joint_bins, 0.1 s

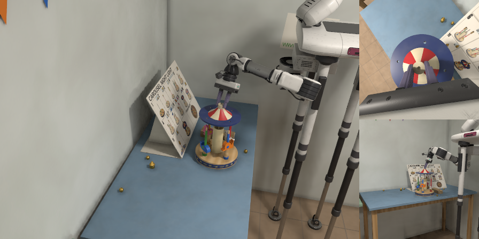R joints -104 106 71 127 91 96 -92, 562 293 1117, 17 39 -91, 92 -39 1, 27. Torso joints 683. Base. Camera 436 1800 1912, 18 -84 -51, -97 -23 3

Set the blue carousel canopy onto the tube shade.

128 126 131 130 131 126 127 0 128 128 128 128
